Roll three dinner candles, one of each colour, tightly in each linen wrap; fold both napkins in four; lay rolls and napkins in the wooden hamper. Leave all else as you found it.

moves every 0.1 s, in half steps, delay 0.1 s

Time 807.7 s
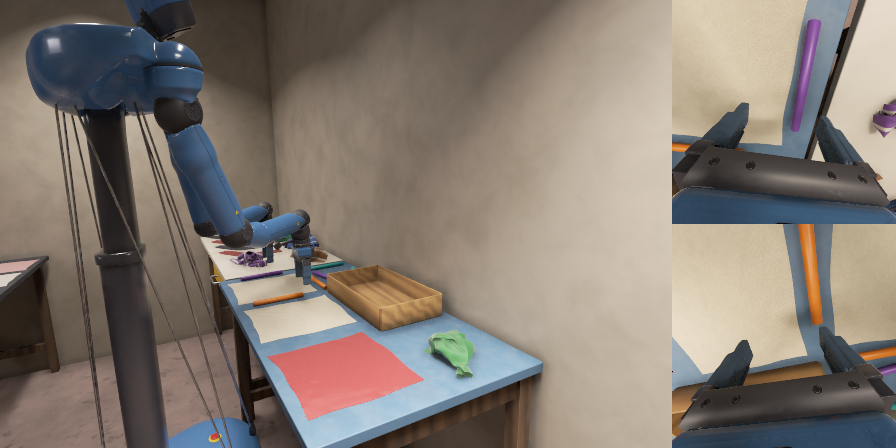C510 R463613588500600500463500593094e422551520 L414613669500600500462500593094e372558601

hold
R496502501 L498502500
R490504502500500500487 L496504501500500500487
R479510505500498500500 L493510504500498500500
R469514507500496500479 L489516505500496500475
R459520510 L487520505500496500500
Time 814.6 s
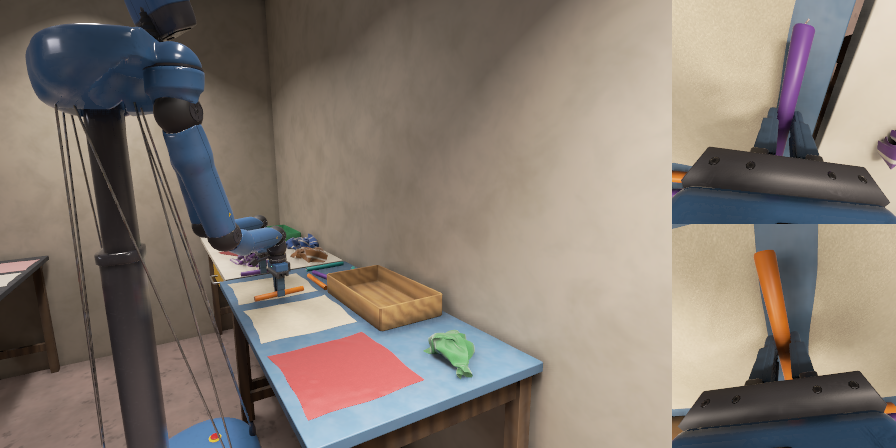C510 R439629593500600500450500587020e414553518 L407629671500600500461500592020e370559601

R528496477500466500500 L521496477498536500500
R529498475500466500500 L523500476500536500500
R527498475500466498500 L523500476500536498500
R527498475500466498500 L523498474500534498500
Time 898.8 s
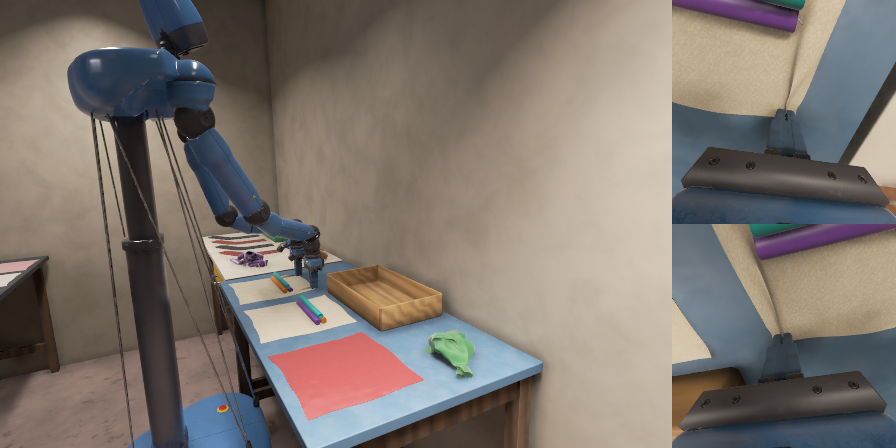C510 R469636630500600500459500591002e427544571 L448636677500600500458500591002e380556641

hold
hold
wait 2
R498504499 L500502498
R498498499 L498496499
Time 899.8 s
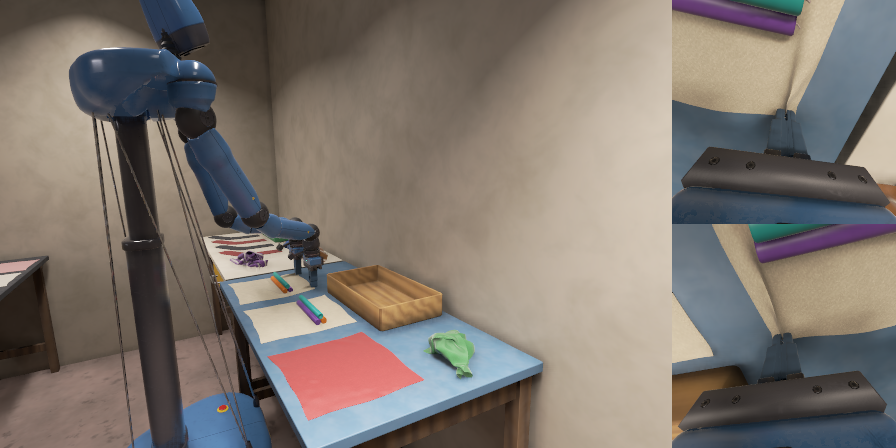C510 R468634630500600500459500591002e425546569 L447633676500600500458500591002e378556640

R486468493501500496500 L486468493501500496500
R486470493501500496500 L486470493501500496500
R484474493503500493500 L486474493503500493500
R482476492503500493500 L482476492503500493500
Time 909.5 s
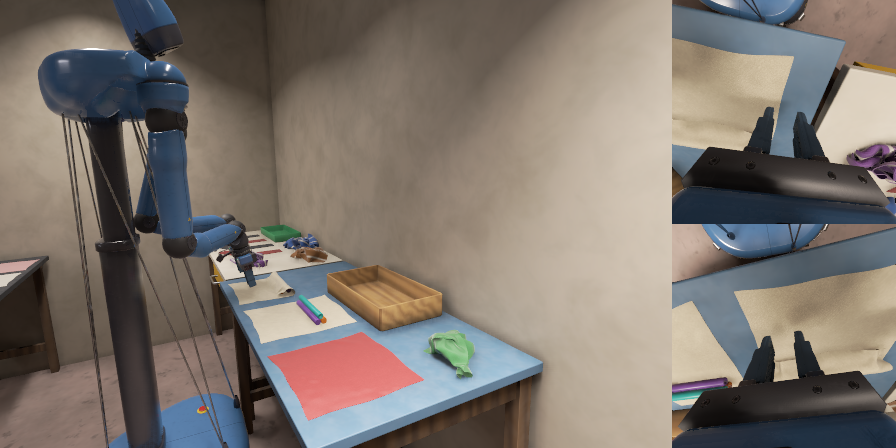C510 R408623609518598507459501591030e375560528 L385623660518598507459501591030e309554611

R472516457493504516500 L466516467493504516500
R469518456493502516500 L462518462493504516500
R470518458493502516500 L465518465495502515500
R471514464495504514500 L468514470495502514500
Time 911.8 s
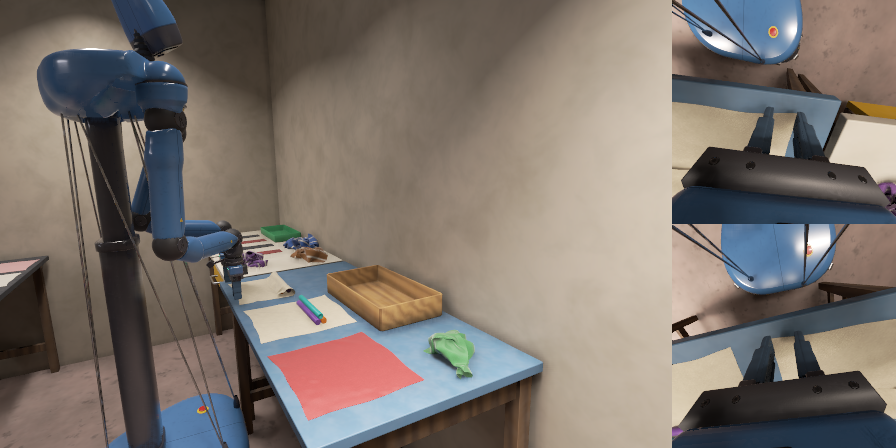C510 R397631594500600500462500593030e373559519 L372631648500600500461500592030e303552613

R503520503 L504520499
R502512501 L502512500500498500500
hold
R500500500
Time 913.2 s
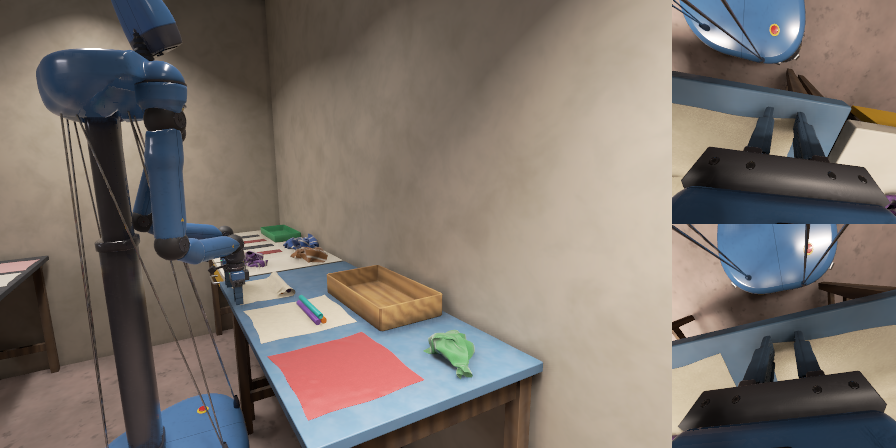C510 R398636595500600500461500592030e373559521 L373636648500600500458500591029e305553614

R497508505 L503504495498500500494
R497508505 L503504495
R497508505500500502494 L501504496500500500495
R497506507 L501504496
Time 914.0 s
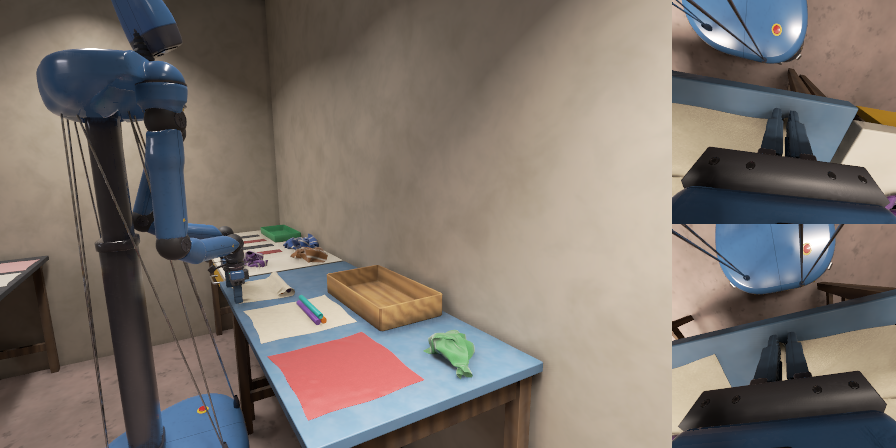C510 R397636597500600501461500592008e374559523 L374636645500600500458500591005e304553616

R496506507500500502497 L503504493500500500497
L501504494
R499506502500500502497
hold
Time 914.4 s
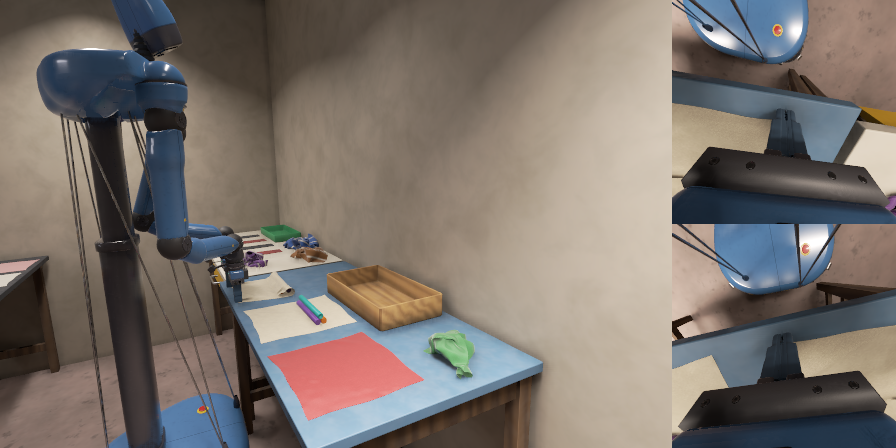C510 R396636598500600501461500592002e374559523 L375636644500600500458500591002e304553617

hold
R500508500500500500504 L500504498498500500504
hold
hold
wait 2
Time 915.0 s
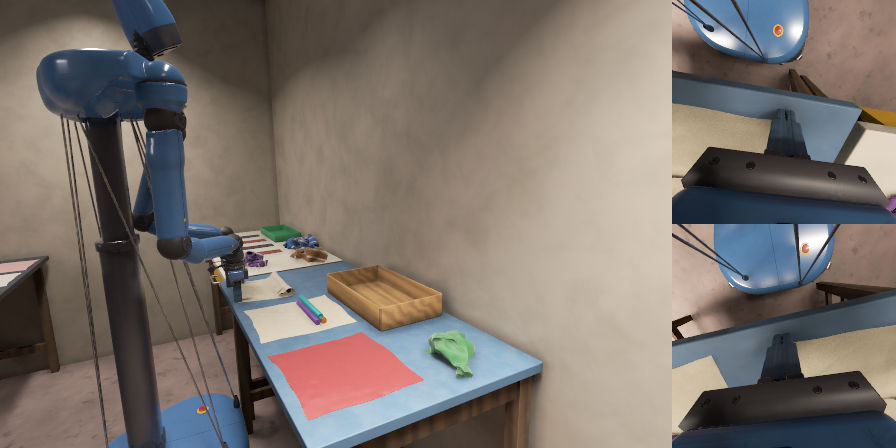C510 R396636598500600501461500592002e374559524 L375636644500600500458500591002e304553617

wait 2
R500502500 L500500500
R502496501499498502500 L502492501
R505482503 L505480503
R507468503500498500500 L507470503
R509462502500496500500 L509462504
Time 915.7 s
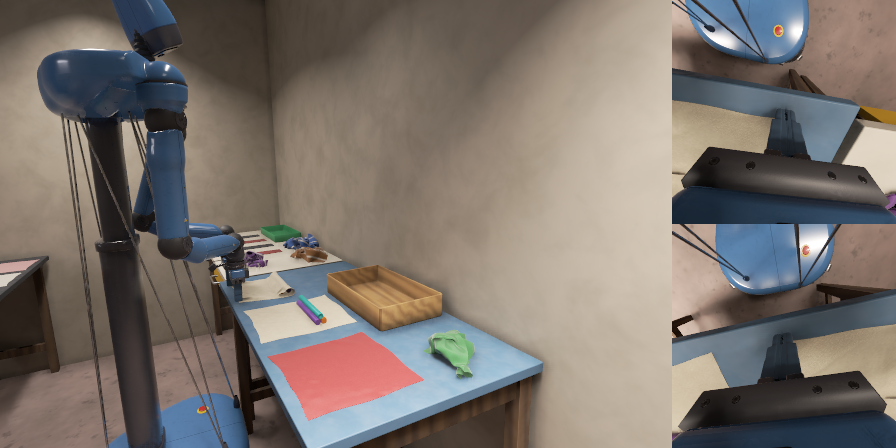C510 R397634599499600500460500592002e374559524 L376634645500600500458500591002e304553617

R511458504 L509456504
R514456507 L514456505
R516456509 L516458509
R518458508500498498500 L519458510
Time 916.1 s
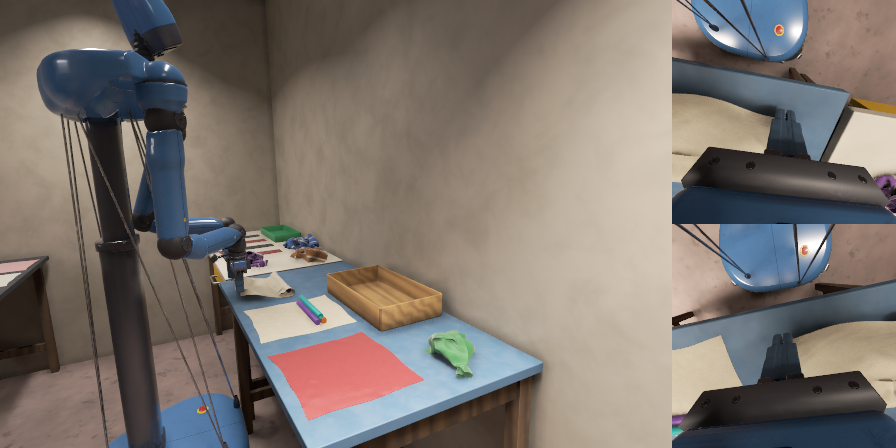C510 R399625600499600500459499591002e374559524 L378624646500600500458500591002e305553617

R521460510 L521458510502502500500
R521460511500500498500 L523460509501502498500
R523462511501500496500 L523462511501500498500
R527464510 L526464513501500498500
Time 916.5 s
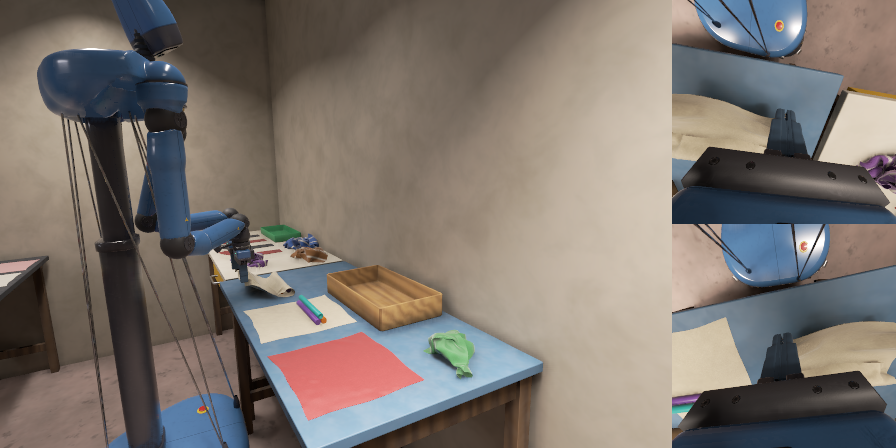C510 R404616602500600500458500591002e375560527 L382615648501600500459500591002e308554618

R530466514501500496500 L530466514501500496500
R532468515501500496500 L532468515501500496500
R534470515501500496500 L534470515501500496500
R535472517501500496500 L534472515501500496500
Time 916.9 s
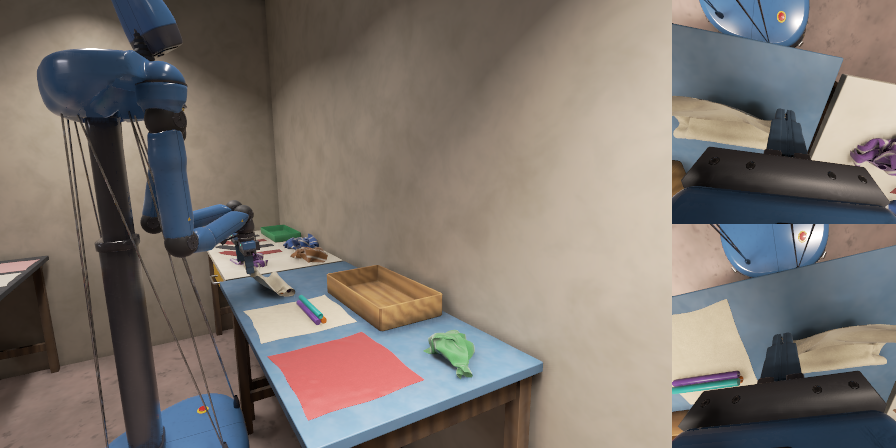C510 R410608605503600501458500591002e377559531 L389607651504600501458500591002e313556620

R535476517 L537474516
R537478518501500498500 L539478518501500498500
R539480518501500496500 L539482520
R541484519 L539484518501500498500
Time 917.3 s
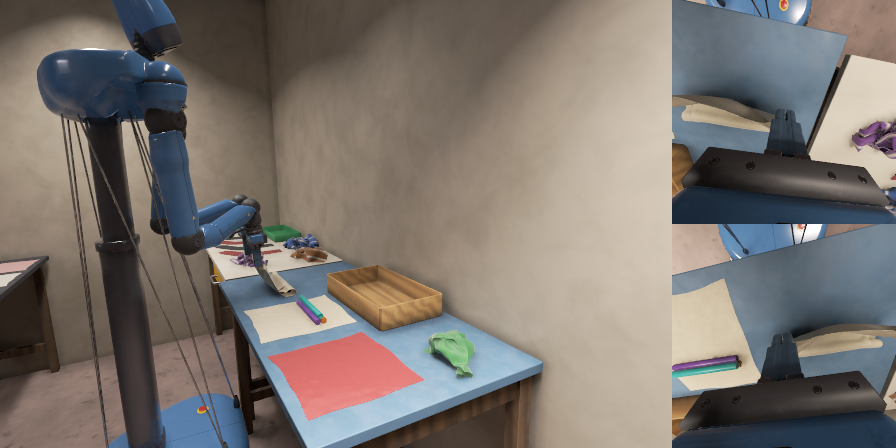C510 R418602608506600502458500591002e380559537 L397602654506600502458501591002e321558623

R541488519 L541486519
R541490517 L541490519
R541492519 L541492519
R541496519500500502500 L543496519499500502500
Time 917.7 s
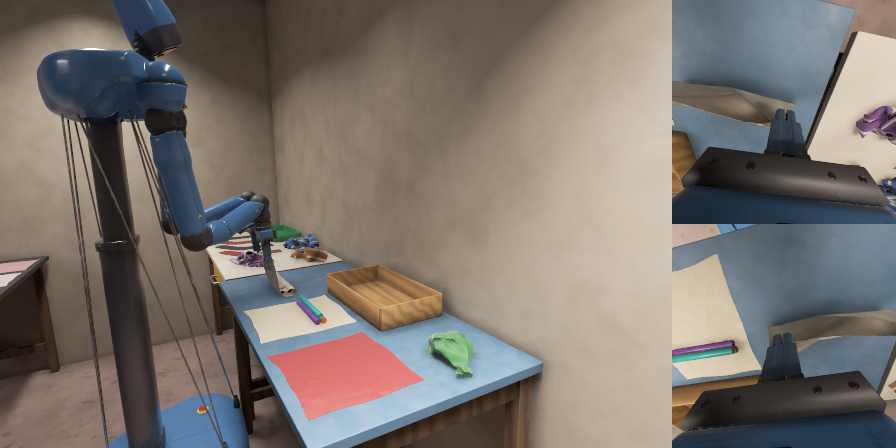C510 R427600612507600502458501591002e384558543 L406599659507600503458500591002e330559627

R539498520499500504500 L543498519499500504500
R541502519 L541502519499500504500
R541504519499500502500 L541504519499500502500
R539508518499500504500 L539508520499500502500
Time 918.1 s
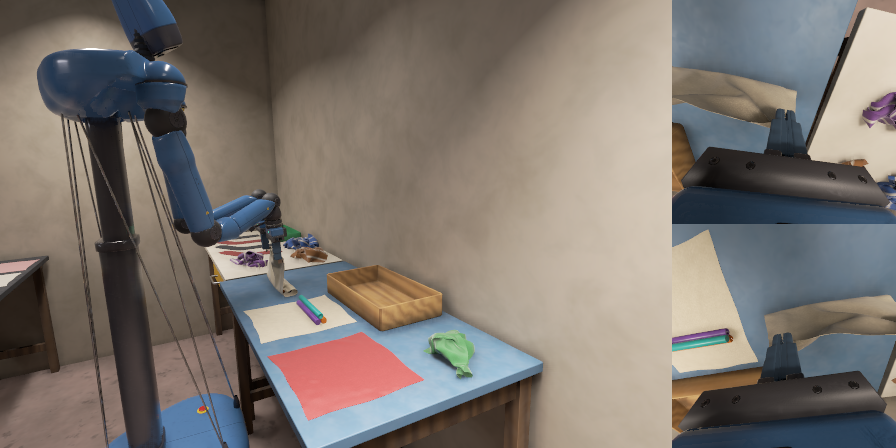C510 R436599617505600502458501591002e390556550 L415599663504600502458500591002e341559631

R537510518499500504500 L539510518497500505500
R539514518497500505500 L539514516497500507500
R537516516497500507500 L537516516499500504500
R537520516499502506500 L537520516499500504500
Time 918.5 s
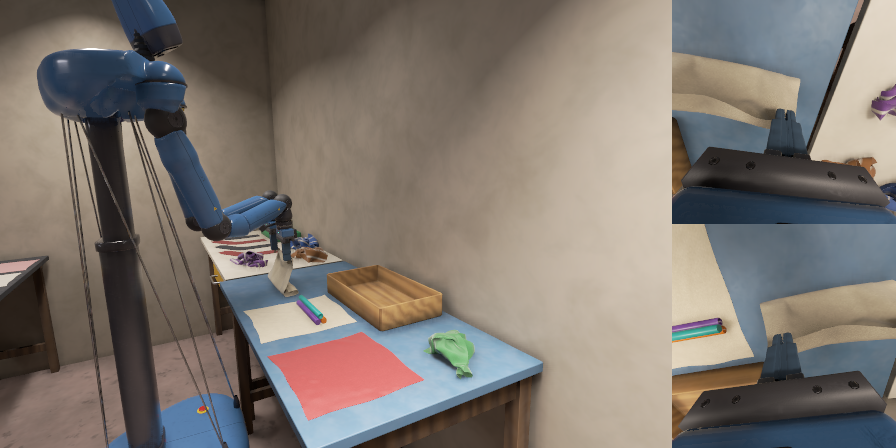C510 R445602621501600500458501591002e397552557 L424601667500600500458500591002e352558636

R534522515499500504500 L535524517497500505500
R532526513497500505500 L532526515497500505500
R528530514497500505500 L528528514499500504500
R526532513 L526532513499500504500
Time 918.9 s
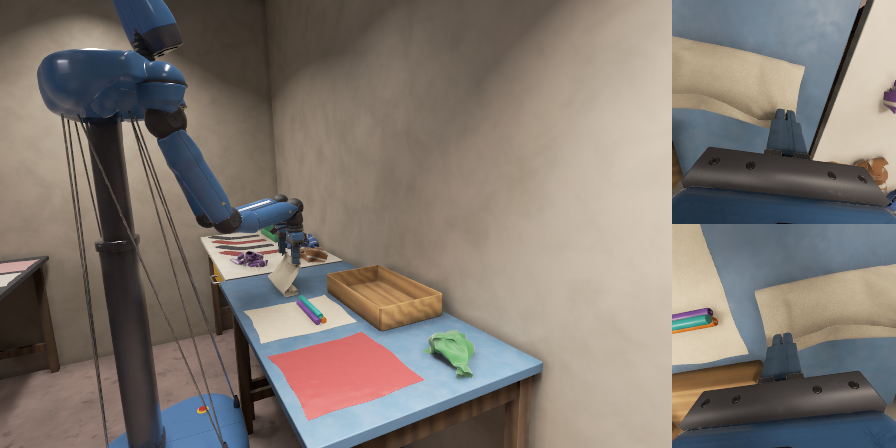C510 R453607624496600498459500591002e404548563 L432607670496600498458500591002e361555640

R523534511500500502500 L523536511
R521538510 L521538510
R518538508 L518540508
R514536505 L514538505
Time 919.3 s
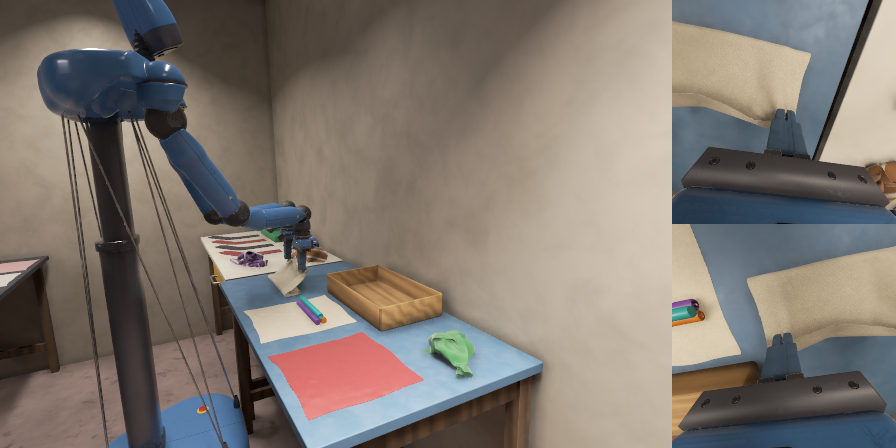C510 R458615627494600497458500591002e410543569 L437615673494600497458500591002e367553643

R510532506501500498500 L511532504
R507522504 L507522503
R502512501 L502512501501500498500
R500506500 L500506502
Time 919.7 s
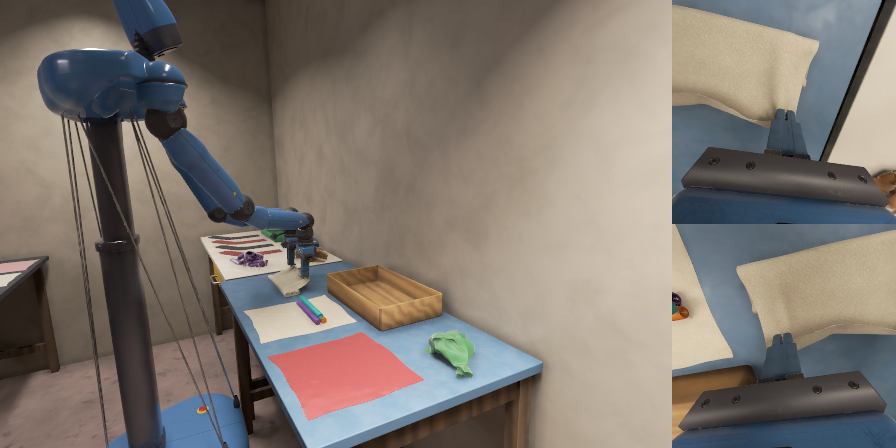C510 R460622628494600498459500591002e413539572 L440622674494600498458500591002e370551644

hold
L500498500
hold
hold
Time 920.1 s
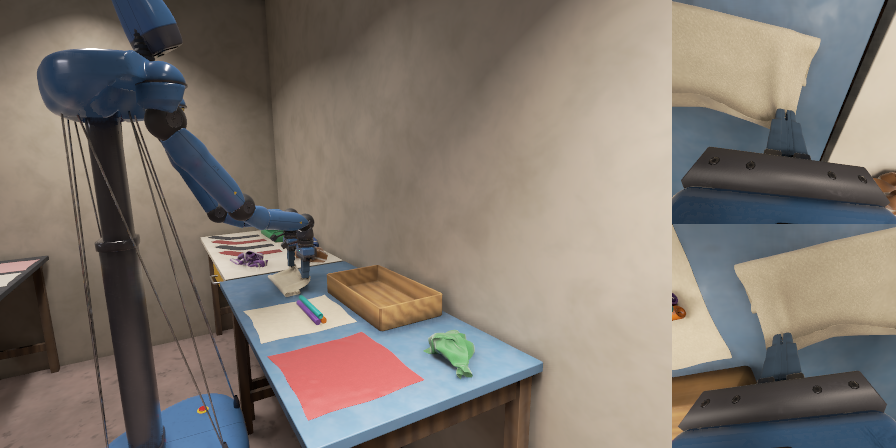C510 R461623628495600498459500591002e414539572 L440623674495600498458500591002e370551644

hold
R500500500 L500502500
R502504500 L500506500
R502510500 L502512500
R502514500 L502516500
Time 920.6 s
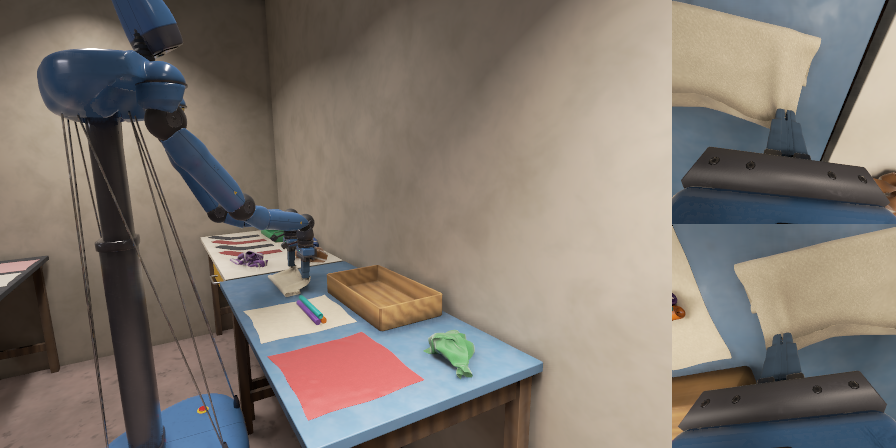C510 R461624628495600498458500591002e414539573 L440623674495600498458500591002e370551644

R502518501 L502520500
R502522501501500498500 L502522501
R502522501 L500524500
R500524500500500500500 L500524500
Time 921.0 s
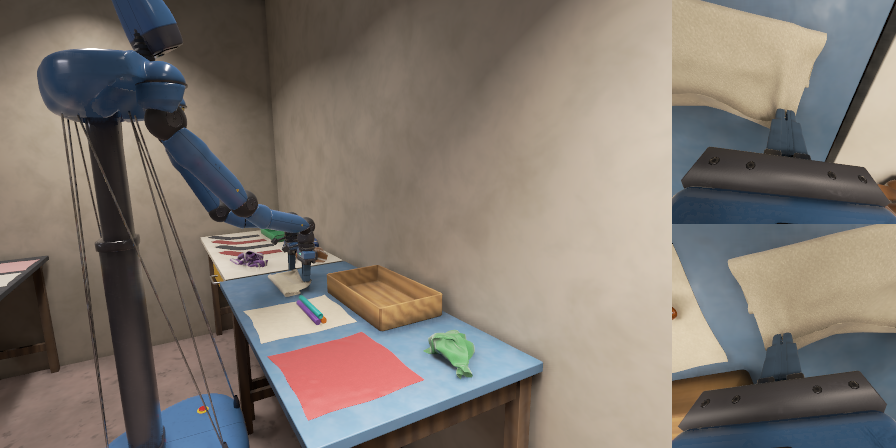C510 R461628628495600498459500591002e416536574 L441628674495600498458500591002e372550645

R500520500 L500520500
R498516499 L500516500
R498512499 L498512500
R500506500 L498508499
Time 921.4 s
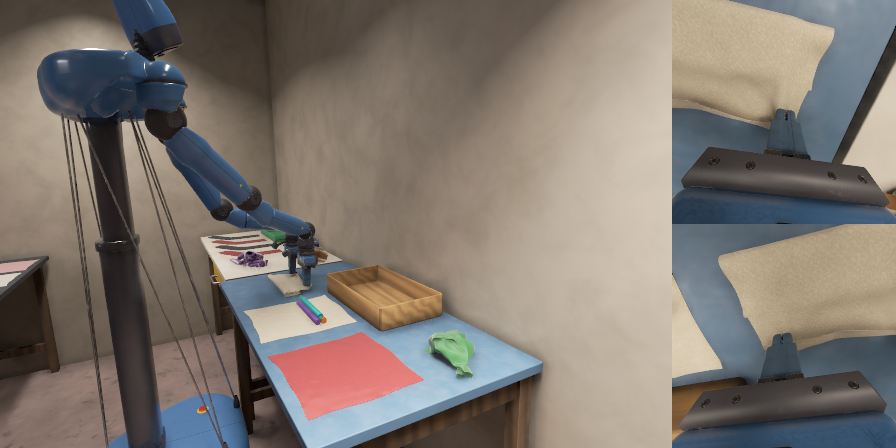C510 R461632628495600498459500591002e419532578 L440632674495600498458500591002e373550645

R500502500
hold
hold
hold
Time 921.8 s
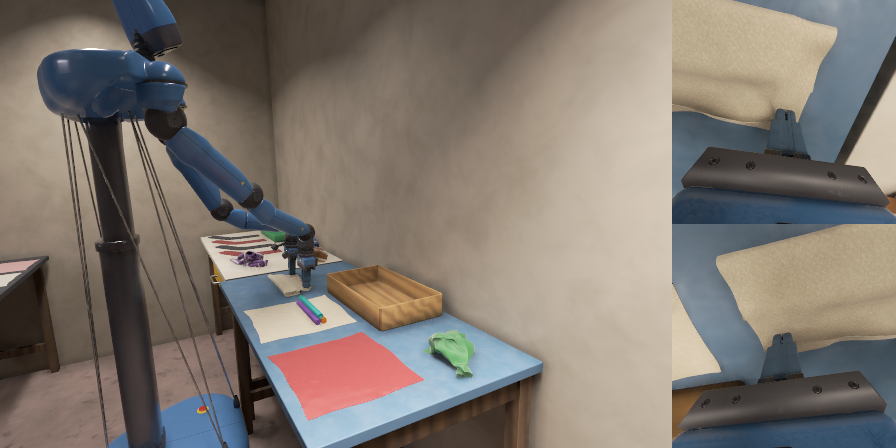C510 R461634628495600498459500591002e420530579 L440634674495600498458500591002e373550645

hold
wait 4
R500498500500500500510 L498498500498500500510
R500500500500500500507 L498498500498500500507
R500500500 L500500500
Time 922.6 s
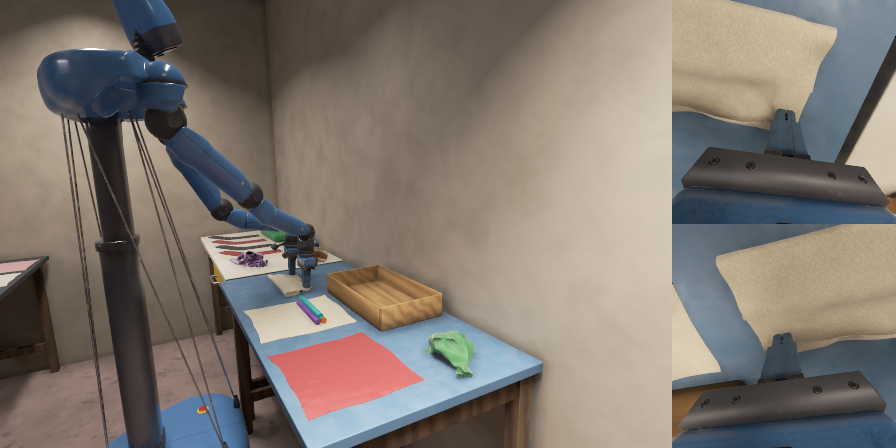C510 R461633628495600498459500591002e420530579 L440634674495600498458500591002e373550645

hold
hold
hold
hold
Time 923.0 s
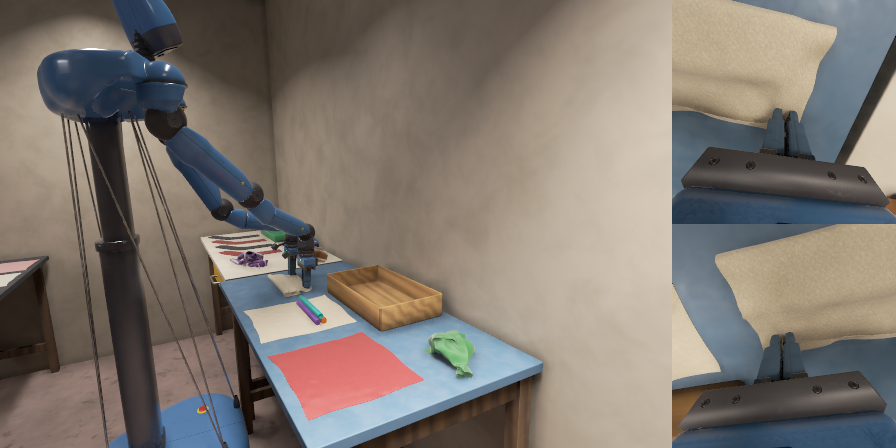C510 R461634628495600498459500591007e420529580 L440634674495600497458500591008e374549646

hold
R500500498500500500508 L499498502500500500507
R501500496 L499500504
R503500493 L497500505
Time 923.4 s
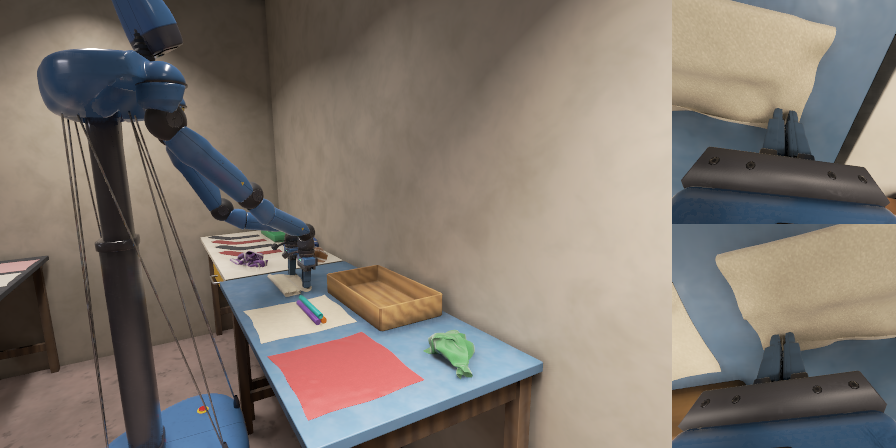C510 R461634628495600498459500591007e420530579 L440634674495600497458500591008e374549646

R503500493 L497498505
L497498505
R500498498 L499500502
hold
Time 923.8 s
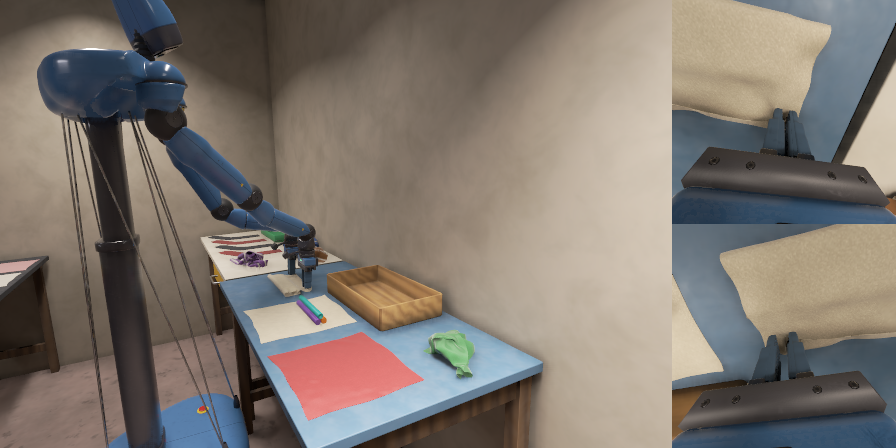C510 R462634627495600498458500591015e420531578 L439634675495600497458500591008e373549646

hold
hold
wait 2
R504500499 L502498501502500500500
R506498501501500498500 L507498503501500498500
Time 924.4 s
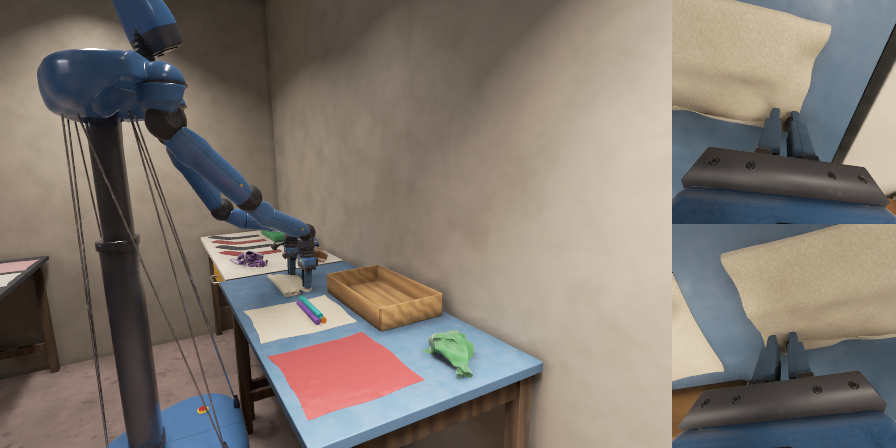C510 R462633627495600498459500591015e419532578 L440634675495600497458500591015e373549646

R513496503503500495500 L512496506503500495500
R515496503503500493503 L514494507503500495504
R517490504 L514490507503500495500
R515486503501500496509 L514486509503500495510
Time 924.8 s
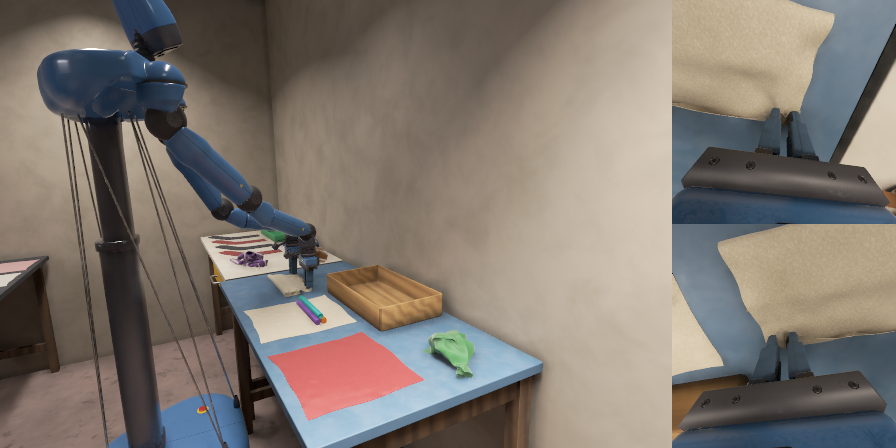C510 R464633627498600500459500591015e419532577 L442633677497600499458500591015e374549646

R513480503 L512482507
R508480500500500498515 L510478506500500498505
R508480500500500500500 L507478504
R504482499 L505482503
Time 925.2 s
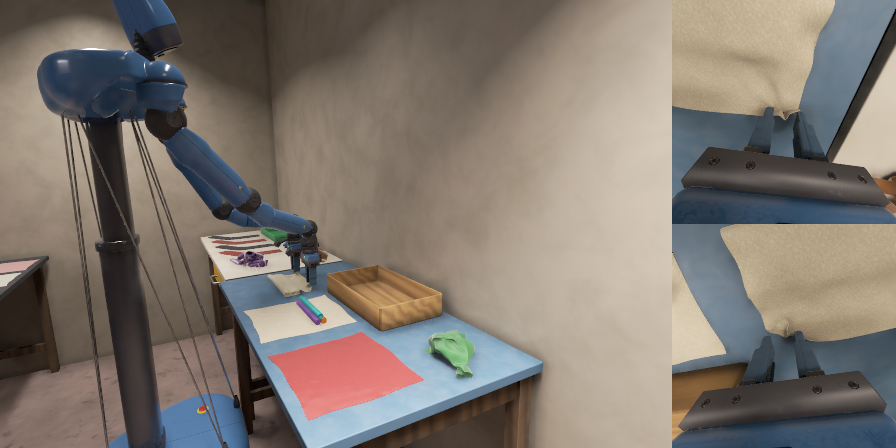C510 R467629628500600500458500591030e418534575 L445629678500600500458500591030e374549646

R502486501 L505488503
R502492501 L502492501
hold
L500498500
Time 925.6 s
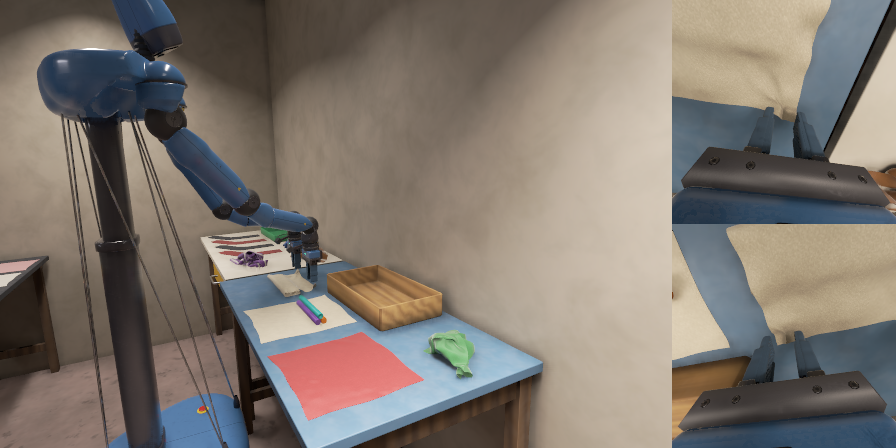C510 R468626628500600500459500591030e418535574 L446626679500600500458500591030e375549647

hold
hold
hold
hold
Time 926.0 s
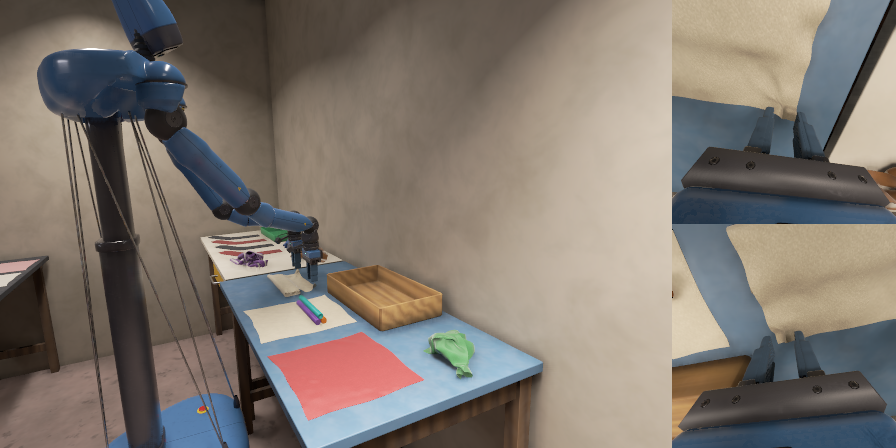C510 R468626628500600500459500591030e418535575 L446626679500600500458500591030e375549647

R497494497 L499498496500504500500
R496488493 L498494492500510500505
R495482489 L494488485500516500500
R492474485 L491482478500524500510
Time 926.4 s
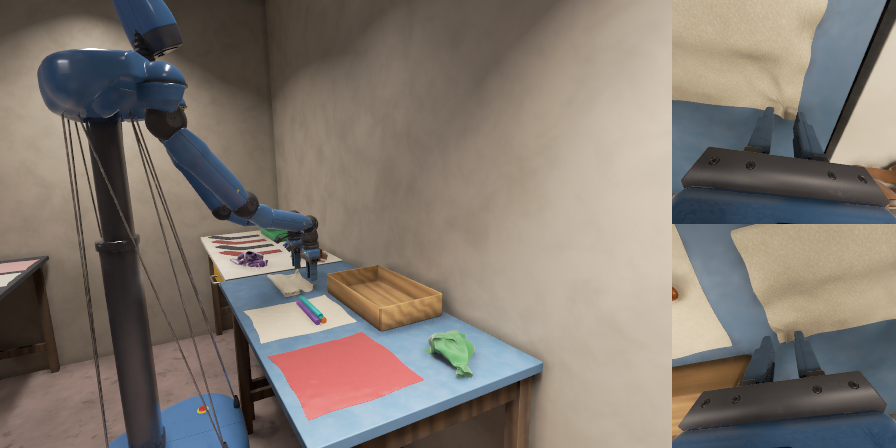C510 R468624627500600500459500591030e417537573 L445625678500600500463500593030e374549646

R492466481 L489480472500532500500
R491462478 L491478469500536500510
R490460476 L491478469500536500500
R490460476 L489476470500536500505
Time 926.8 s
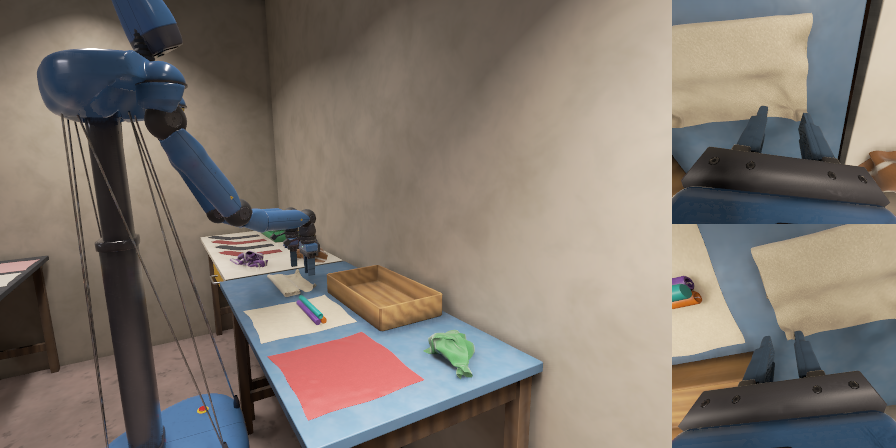C510 R466617623500600500458500591030e412543567 L443621672500600500487500599045e370552643

R490464474 L489480470500538500500
R491470469 L490484467500538500505
R491478461 L490490467500536502500
R490486455 L491498469500536502505
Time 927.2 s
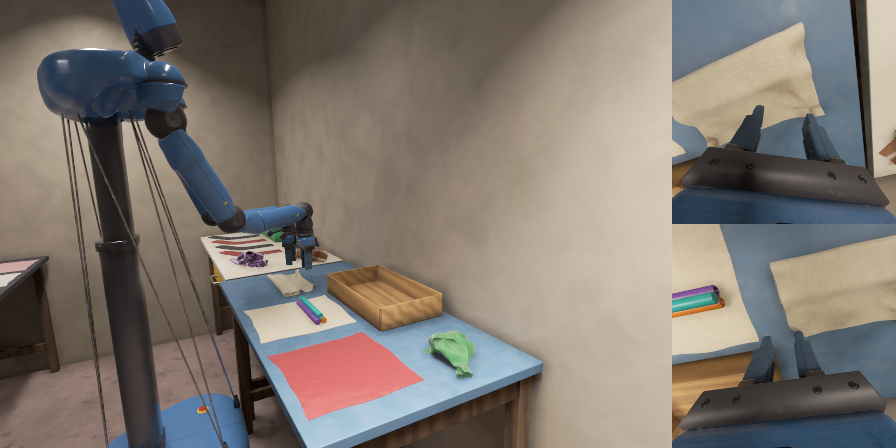C510 R464609616500600500459500591030e407548561 L441617665501600500515499599055e366554639

R490492449 L491502469500536500500
R491496445 L491504469498536500505
R489498443 L490506467498538500500
R489498443 L490506467500538500504
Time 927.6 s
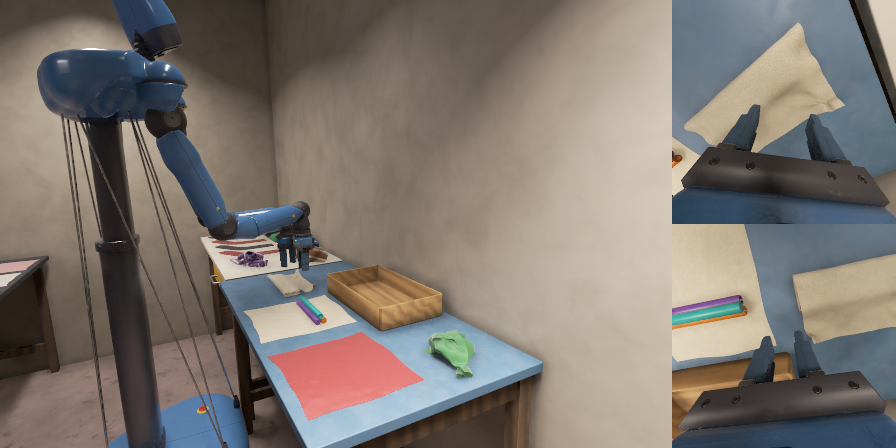C510 R462608605500600500459500591030e402552553 L439617658500600500542500591065e363555637

R489496445 L490506467500536500500
R489496443 L491506469500536500505
R491496443 L491506469500536500500
R491496443 L491506469500536500505
